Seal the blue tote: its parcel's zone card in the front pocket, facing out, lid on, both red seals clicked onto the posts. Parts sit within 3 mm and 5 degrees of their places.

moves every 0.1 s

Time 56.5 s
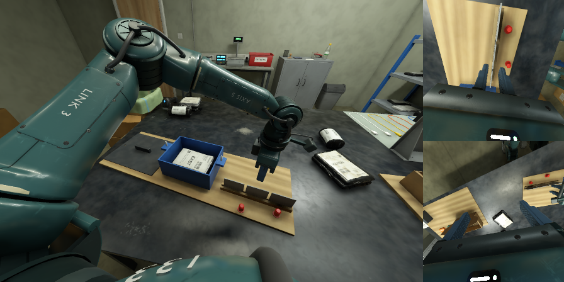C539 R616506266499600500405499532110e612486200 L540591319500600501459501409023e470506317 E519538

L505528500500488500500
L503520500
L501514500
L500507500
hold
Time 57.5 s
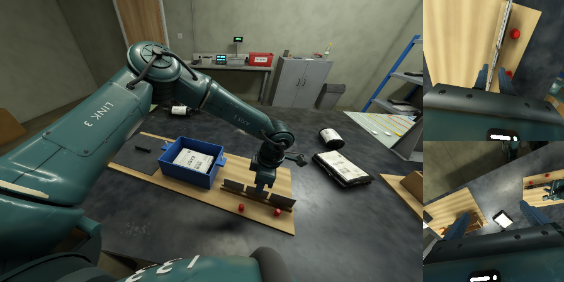C539 R616506266499600500405499532110e612486200 L540604319500600501465500406023e474514319 E519538

L499515500
L500510500
L500505501
hold
L500500500
hold
L500500500500500500477
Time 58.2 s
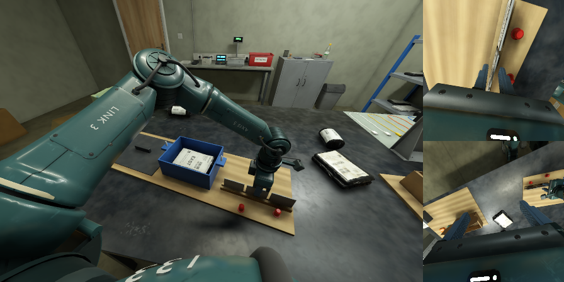C539 R616506266499600500405499532110e612486200 L540608319500600501465501406023e475516319 E519538

L500500500
hold
hold
hold
hold
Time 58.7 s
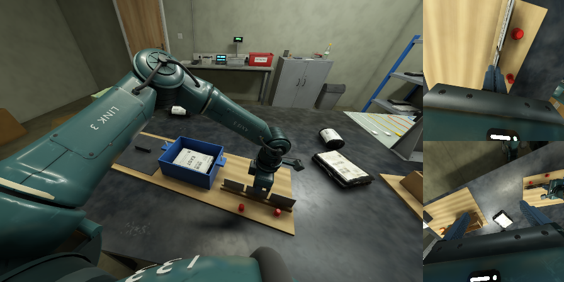C539 R616506266499600500405499532110e612486200 L540608319500600501465501406002e475516319 E519538

L500498500
L500490500
L500479500
L500464500
L500452500
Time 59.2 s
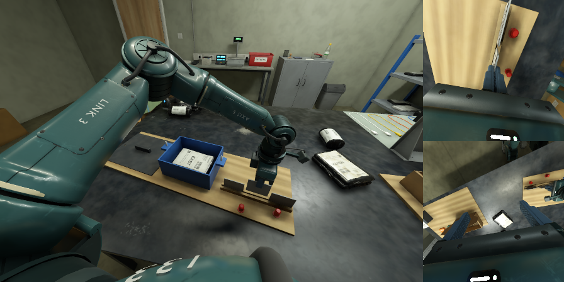C539 R616506266499600500405499532110e612486200 L540597319500600501465501406002e473512319 E519538

L498446503e487472492
L493447508
L483457520
L474470532
L467485540
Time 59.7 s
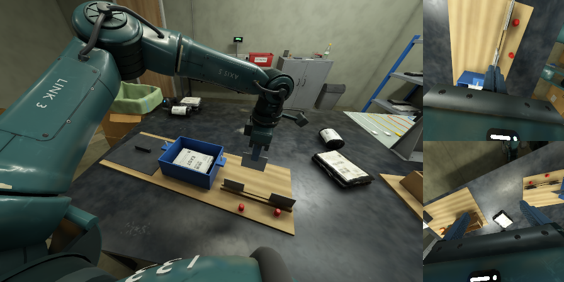C539 R616506266499600500405499532110e612486200 L532575329500600501464501407002e462502317 E519538

L464496543
L463502544
L463503544e477508506
L463502545500499501500e479508504
L463502544e481509504
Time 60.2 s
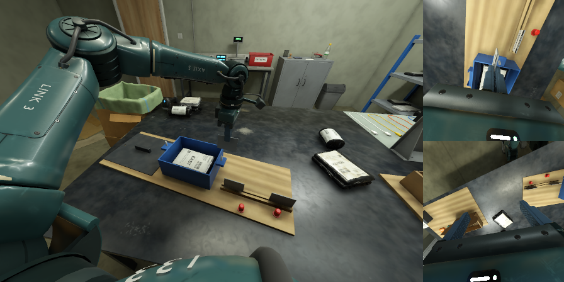C539 R616506266499600500405499532110e612486200 L513576352500600500465500406002e448506320 E519538

L463502544e483510504
L463502544
L464504543500500500500
L465506541
L470514535
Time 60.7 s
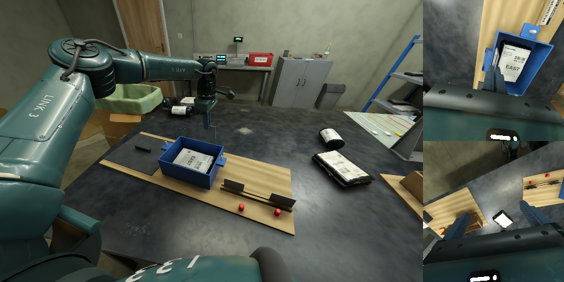C539 R616506266499600500405499532110e612486200 L494578374500600500465500406002e441512323 E519538

L476521528500500501500
L486525517
L494525509
L498520503
L499513501
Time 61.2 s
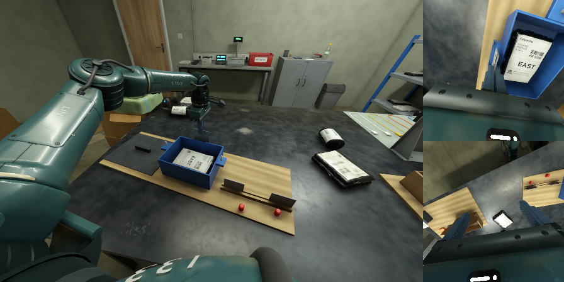C539 R616506266499600500405499532110e612486200 L489589381499600500465500406002e441520325 E519538

L500506500
hold
hold
hold
L503503501
L505508501501500499500
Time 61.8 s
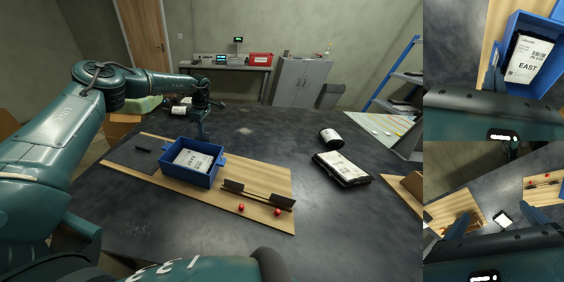C539 R616506266499600500405499532110e612486200 L490591381499600500465500406002e442521325 E519538

L504515501
L501519500
L500521501
L500520500
L500515500e504503501
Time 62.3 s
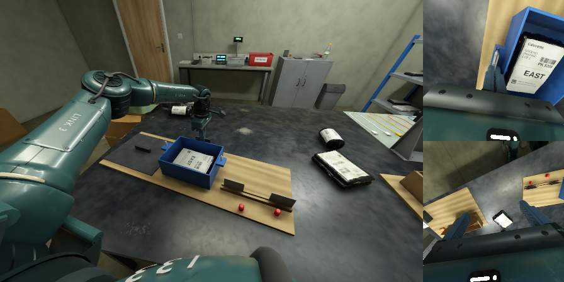C539 R616506266499600500405499532110e612486200 L491600381500600501465501406002e442526326 E519538

L500509500e503500500
L501503501e503501501
hold
hold
hold
L500500500500500500511
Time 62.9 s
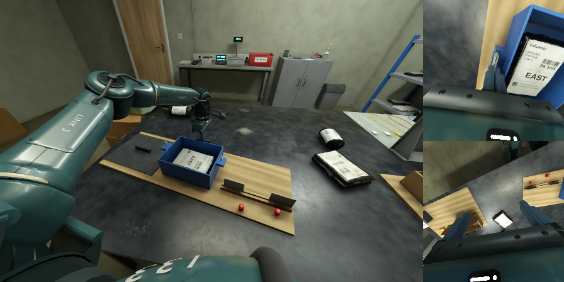C539 R616506266499600500405499532110e612486200 L491602381500600501465501406002e444527327 E519538

hold
hold
hold
L499495500
L499485500
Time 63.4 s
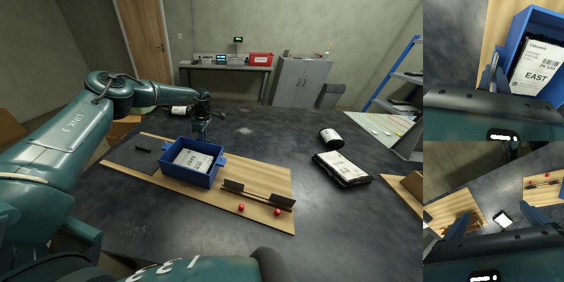C539 R616506266499600500405499532110e612486200 L491602381500600501465501406013e443526326 E519538

L492475500
L480469500
L465474501
L454488501
L446502501
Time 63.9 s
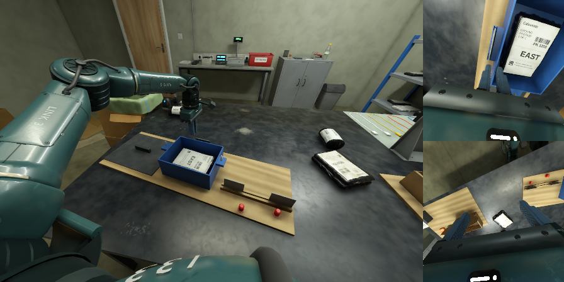C539 R616506266499600500405499532110e612486200 L478590381500600501465501406013e432520324 E519538

L444509501
L444511501e462511489
L445511502
L445511501
L445510501
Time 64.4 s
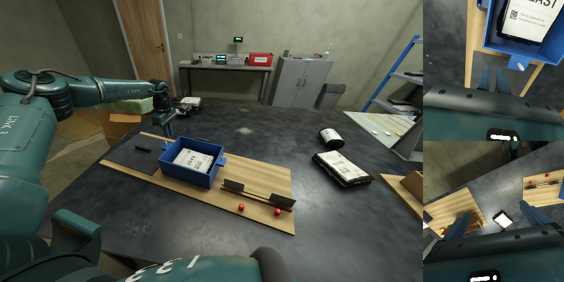C539 R616506266499600500405499532110e612486200 L449595382500600501465501406013e413525318 E519538

L445510501
L446510501
L450510501
L455511501499500500500
L464512501
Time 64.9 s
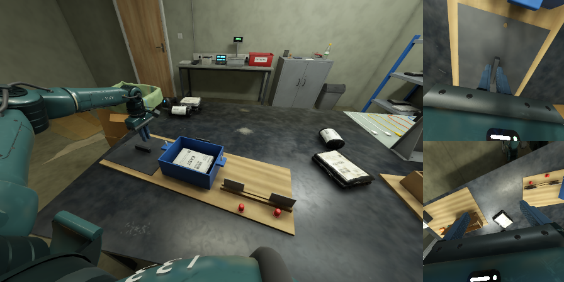C539 R616506266499600500405499532110e612486200 L422601383501600501465501406013e402529312 E519538

L473514501
L483514500
L493512500
L499508500
L501504500
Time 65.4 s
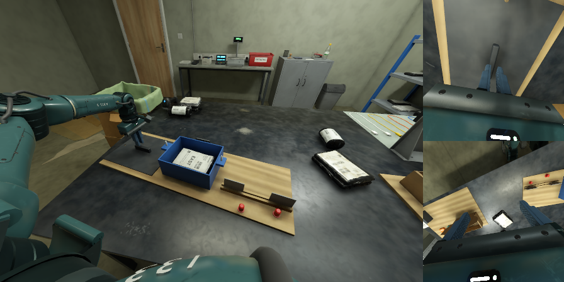C539 R616506266499600500405499532110e612486200 L414607383501600500465500406013e401533311 E519538

hold
hold
hold
L500502501501500500523
L501504502
L501507502
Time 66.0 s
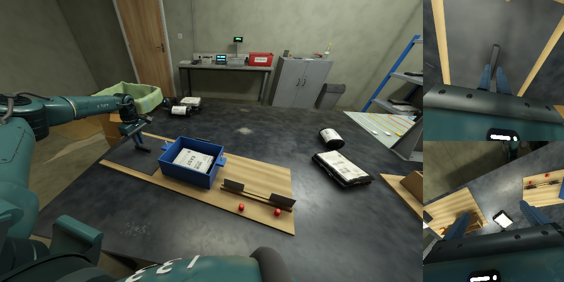C539 R616506266499600500405499532110e612486200 L414608383500600501465501406013e401533312 E519538

L502510502500500499500
L501515501
L500518501
L500517501
L501513500
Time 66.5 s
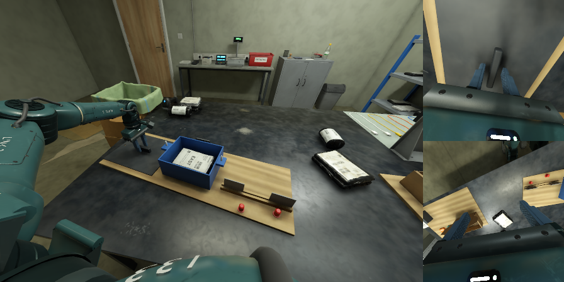C539 R616506266499600500405499532110e612486200 L415616384501600501465501406036e403537313 E519538

L500507500
hold
L500500500
hold
L500500500500500500464
hold
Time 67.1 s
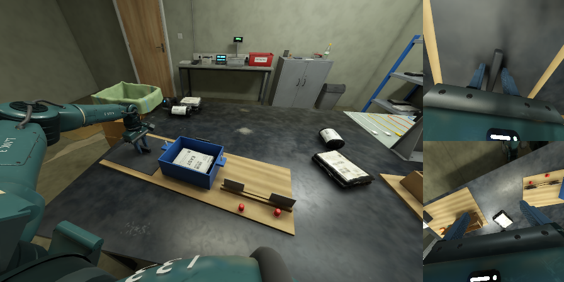C539 R616506266499600500405499532110e612486200 L415617384501600501465502406036e403538313 E519538

hold
hold
hold
hold
L500498500
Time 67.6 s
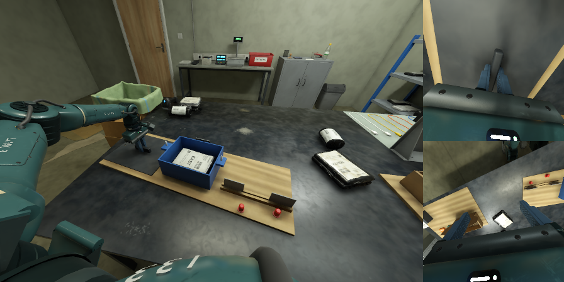C539 R616506266499600500405499532110e612486200 L415617384501600501465501406015e403538313 E519538

L498490501
L495478502
L493462503
L493450502
L498443500
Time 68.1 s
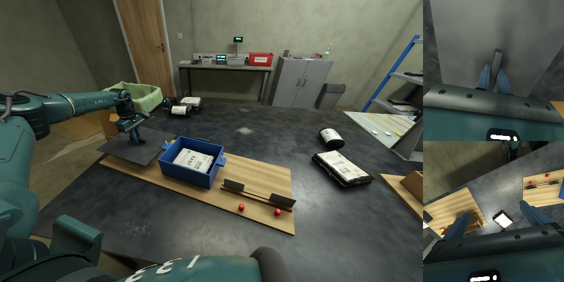C539 R616506266499600500405499532110e612486200 L412601385501600501465502406015e401533311 E519538

L505444497
L522454491
L538467485
L549481481
L553491480e502490499
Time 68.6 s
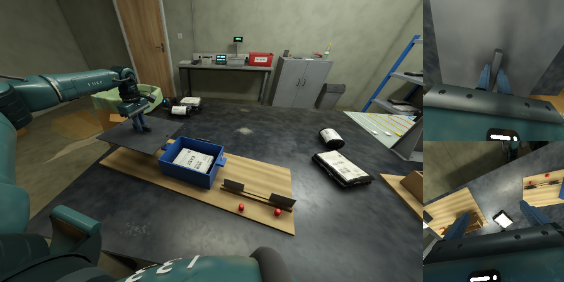C539 R616506266499600500405499532110e612486200 L428583378501600501465502406015e399525308 E519538

L555496479e506489502
L555496479500500500500
L555496479
L555497478
L555497478
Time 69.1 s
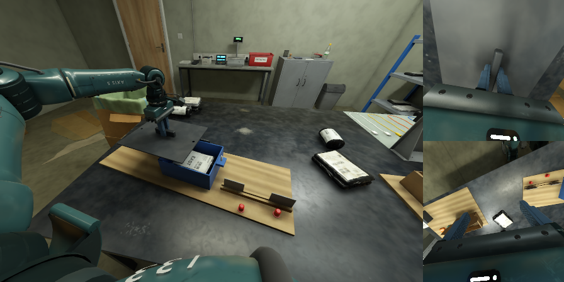C539 R616506266499600500405499532110e612486200 L457582366501600501465501406015e404520311 E519538

L554497479
L550497481e523490511
L544500483e523491510
L534503487e519495508
L525508490e515500507
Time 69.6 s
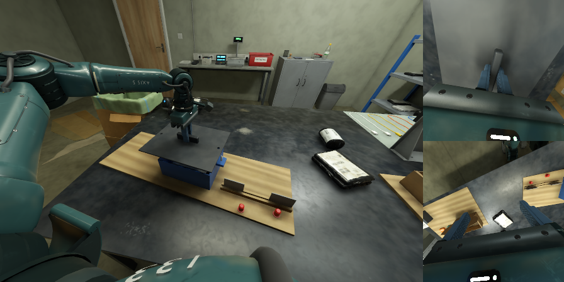C539 R616506266499600500405499532110e612486200 L479582358501600501465501406015e416517317 E519538

L514510495e508502504
L505510498
L500506500
hold
hold
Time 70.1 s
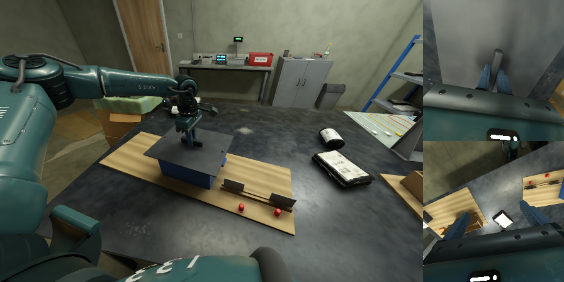C539 R616505266499600500405499532110e612486200 L482586357501600501465501406015e418518318 E519538

L499502499
L498505499500501499500
L498510499
L499513500
L500515499
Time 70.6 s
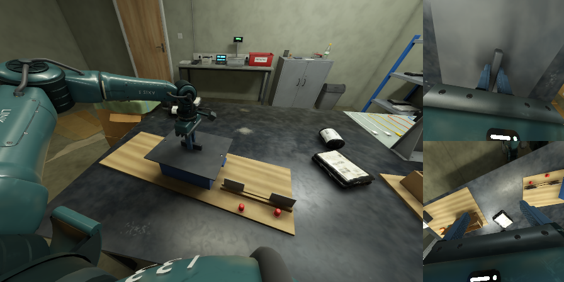C539 R616506266499600500405499532110e612486200 L481590356502600501464501407015e417520319 E519538

L500514500
L500511500
L500507500
hold
hold
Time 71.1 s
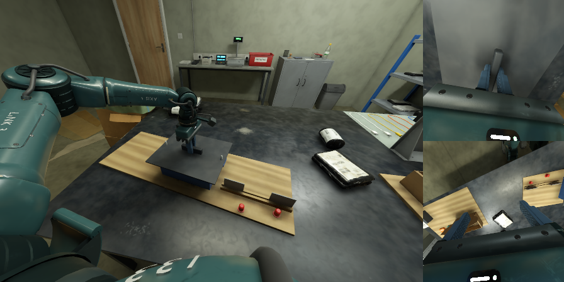C539 R616506266499600500405499532110e612486200 L481595356502600500464501407015e417522319 E519538

hold
L500500500501500500514
hold
hold
hold
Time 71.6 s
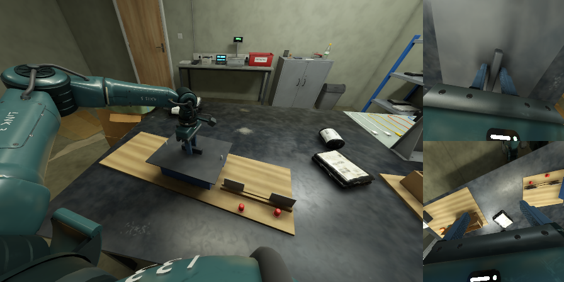C539 R616506266499600500405499532110e612486200 L481595356502600501464502407029e417522319 E519538

L500495500
L501484499
L508474495500504500500
L519470486500511500500
L532477478500517501500e518485503
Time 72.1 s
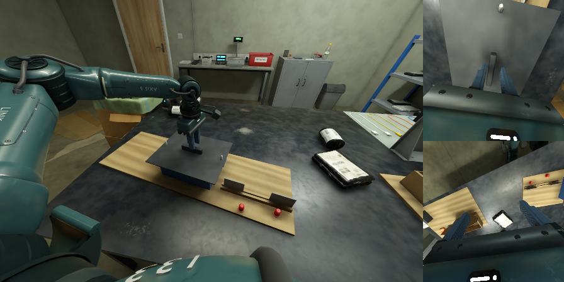C539 R616506266499600500405499532110e612486200 L486584353502600501455502411029e418518319 E519538

L541492472500522501500e527489507
L546506468500524501500e533496510
L547513467499525500500e535501510
L548513467500525500500
L547513468500525500500
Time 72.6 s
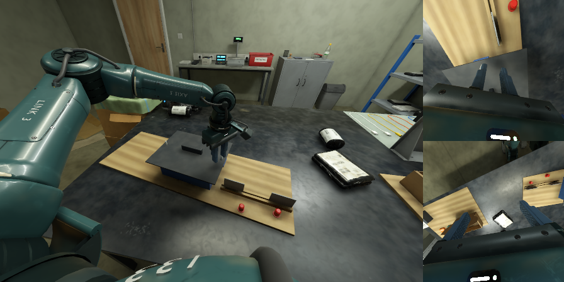C539 R616506266499600500405499532110e612486200 L510588336501600501421501438029e436516323 E519538

L548513467500525499500
L547513467500525500500
L547513467500525500500
L547513467500525500500e548506497
L547513467500525500500
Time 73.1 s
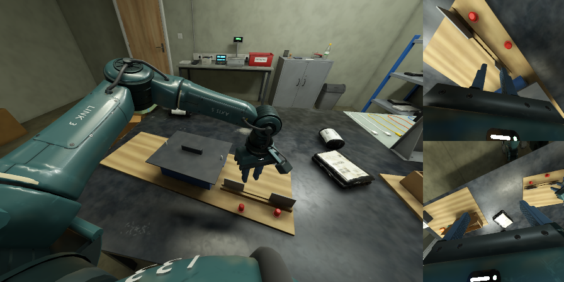C539 R616506266499600500405499532110e612486200 L534595319500600501402500480029e459520324 E519538

L546512468500525500500
L543513470500523500500
L538515473500521499500
L531517478500516499500
L521519485500510500500
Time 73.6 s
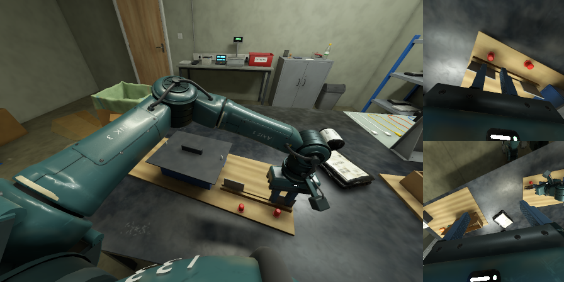C539 R616506266499600500405499532110e612486200 L554603305500600501401500516029e482527319 E519538

L512518492500505500500
L505515497
L501510500
L500505500
hold
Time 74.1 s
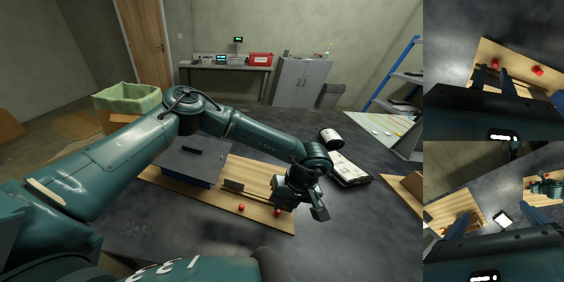C539 R616506266499600500405499532110e612486200 L556609304501600501402500519029e486531318 E519538

hold
L498507501
L496515501
L496520501
L498519501
L500515501
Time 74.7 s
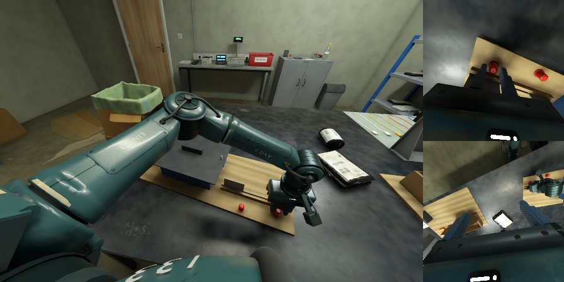C539 R616506266499600500405499532110e612486200 L555616304501600501402500519029e486535318 E519538

L500511500500501500500
hold
L500502500
hold
hold
L500500500500500500470
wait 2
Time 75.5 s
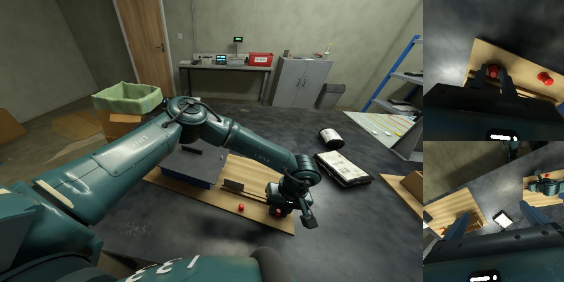C539 R616506266499600500405499532110e612486200 L555618304501600501402500520029e486537318 E519538

hold
hold
hold
hold
hold
L500494500
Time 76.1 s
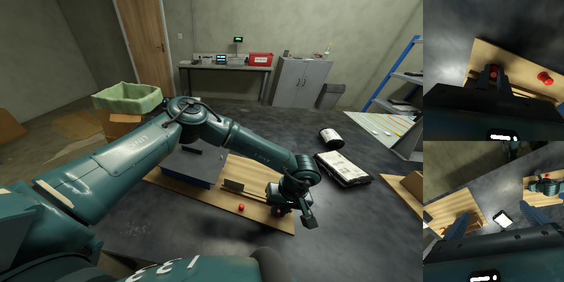C539 R616506266499600500405499532110e612486200 L555618304501600501402500520017e486537318 E519538

L500484500
L497471503
L493459507
L484455515
L474460523e468475510
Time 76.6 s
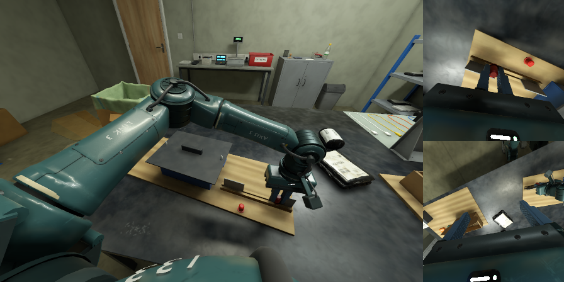C539 R616506266499600500405499532110e612486200 L550601308501600501402501520017e480528320 E519538

L466468531e462479511
L462476535e459484510
L460481537499500501500
L459483537
L459483537
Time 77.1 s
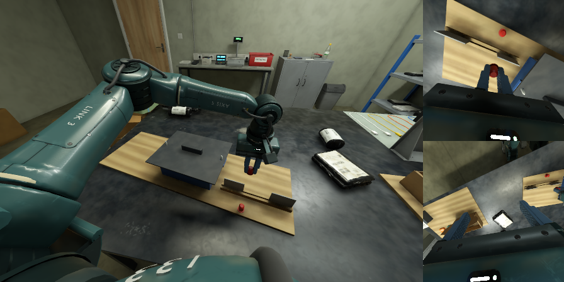C539 R616506266499600500405499532110e612486200 L532590325501600500402501520017e459520325 E519538

L459483537
L461485535
L465488532
L470495527
L477504521
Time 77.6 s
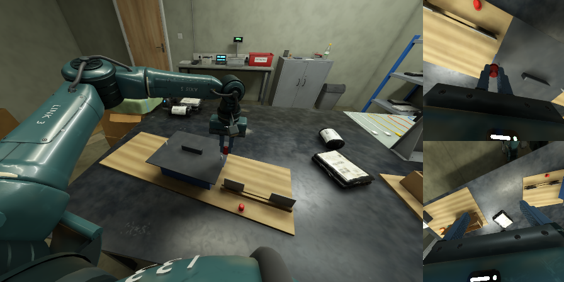C539 R616506266499600500405499532110e612486200 L512583343501600500402501520017e441520325 E519538

L486511513e491504500
L494513505e497502500
L499509501
hold
hold
hold
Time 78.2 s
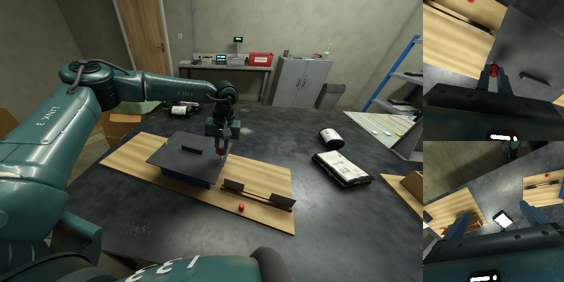C539 R616506266499600500405499532110e612486200 L510587345500600500402500520017e438521325 E519538

L502503499
L503505498
L502510499
L501513500500500499500
L500515500
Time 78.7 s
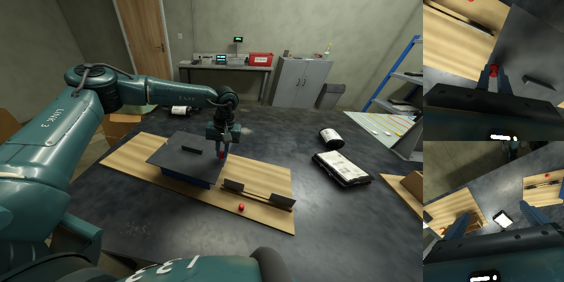C539 R616506266499600500405499532110e612486200 L510591345501600500402500520017e439523325 E519538

L500514500
L500512500
L500511500
L500513500
L500515500
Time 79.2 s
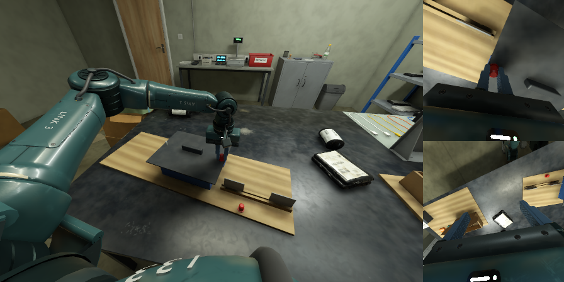C538 R616506266499600500405499532110e612486200 L511594346502600501402501519017e439525326 E519538

L500516500
hold
hold
hold
L500509500
L501506500
